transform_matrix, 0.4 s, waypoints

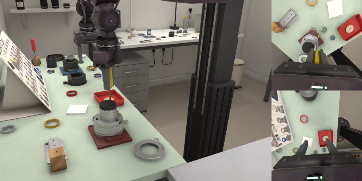R 386 -200 182, 1 0 -100, -100 1 -1, 62. L 389 65 169, 0 1 -100, -67 -74 0, 20. Base. Camera 611 774 471, -38 -84 -40, -91 41 1
right matrix: -0.008 -1.000 0.006 0.386 -1.000 0.008 -0.001 -0.200 0.001 -0.006 -1.000 0.182; gripper: 0.062
left matrix: 0.745 -0.668 0.000 0.389 -0.668 -0.745 0.006 0.065 -0.004 -0.004 -1.000 0.169; gripper: 0.020
base: 0.000 0.000 0.000

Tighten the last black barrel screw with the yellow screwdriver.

right matrix: -0.008 -1.000 0.006 0.386 -1.000 0.008 -0.001 -0.199 0.001 -0.006 -1.000 0.181
left matrix: -0.116 -0.993 -0.004 0.386 -0.993 0.116 0.002 0.064 -0.001 0.004 -1.000 0.168; gripper: 0.000
